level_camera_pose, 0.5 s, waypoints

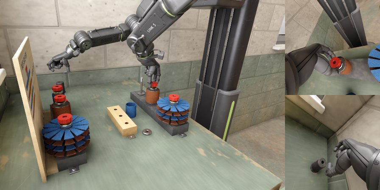R -400 255 844, -18 98 -1, -98 -18 -9, 26, tips 13 13 90, 13 66 91, 5 36 63, -9 33 56, -18 33 50. L 51 235 689, 0 100 -2, -47 -1 -88, 37, tips 12 -14 105, 20 -64 106, 5 -63 106, -9 -35 50, -19 -34 45. Base. Camera 358, 1 39 92, 100 -4 0
R400564461482598499402482491026t500500500i500500500m500500500r500500500l500500500 L513559422500600498453499412037t500500500i500500500m500500500r500500500l500500500 B500500500

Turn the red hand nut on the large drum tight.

L513559423501600500554500416037r500501505l500501505
